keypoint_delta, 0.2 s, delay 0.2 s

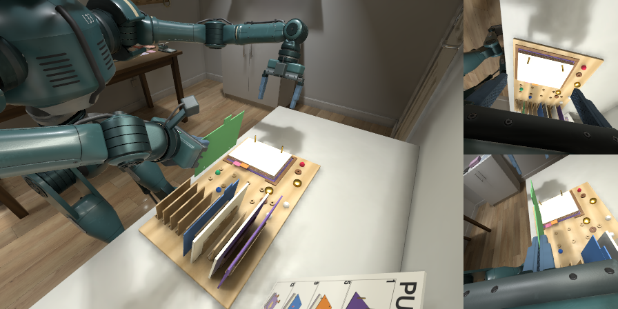R -76 297 407, 39 56 73, 77 24 -59, 1. L 143 331 692, -24 92 -30, 79 1 -61, 110. Base. Camera 522, -2 63 77, 100 2 0

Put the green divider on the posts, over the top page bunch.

R524501568545476489532478491 L500499500500500501500501500 B500500500
